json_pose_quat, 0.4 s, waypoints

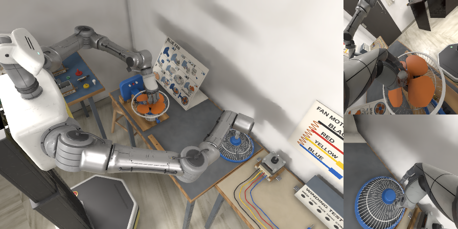R 834 -325 933, 0 0 -100, 92 39 0, 36, tips 13 15 134, 17 86 135, 7 47 80, -11 43 71. L 545 98 978, 1 0 -100, 15 99 0, 23, tips 15 -32 134, 25 -71 136, 6 -70 135, -11 -66 131. Base. Camera 122 -718 1959, 36 52 -77, 83 -56 1
{"right": {"position": [0.834, -0.325, 0.933], "rotation": [0.000, 0.550, 0.835, 0.002], "gripper": 0.036, "thumb": [0.013, 0.015, 0.134], "index": [0.017, 0.086, 0.135], "middle": [0.007, 0.047, 0.080], "ring": [-0.011, 0.043, 0.071]}, "left": {"position": [0.545, 0.098, 0.978], "rotation": [0.003, 0.077, 0.997, 0.001], "gripper": 0.023, "thumb": [0.015, -0.032, 0.134], "index": [0.025, -0.071, 0.136], "middle": [0.006, -0.070, 0.135], "ring": [-0.011, -0.066, 0.131]}, "base": [0.000, 0.000, 0.000]}

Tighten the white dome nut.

{"right": {"position": [0.834, -0.324, 0.933], "ring": [-0.011, 0.044, 0.071]}, "left": {"position": [0.545, 0.096, 0.978], "rotation": [-0.001, 0.516, 0.857, -0.001], "gripper": 0.008, "thumb": [0.015, -0.044, 0.130], "index": [0.024, -0.062, 0.133], "middle": [0.007, -0.066, 0.134]}}
